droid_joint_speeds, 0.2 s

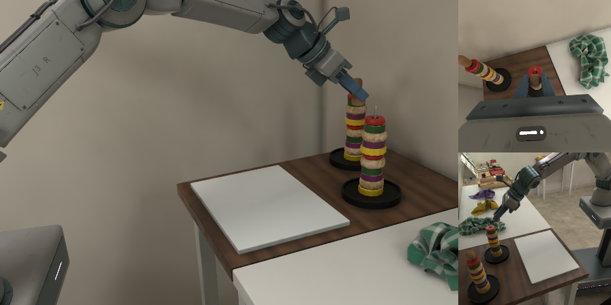R joints -37 49 -11 60 -26 36 -132, 776 338 245, 71 -1 -71, -1 -100 1, 25. Torso joints 541. Camera 395 -552 494, 11 93 -36, 99 -14 -6

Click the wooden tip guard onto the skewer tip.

[0.07, 0.11, 0.06, -0.21, 0.03, 0.08, -0.08, 1.00, 0.000]
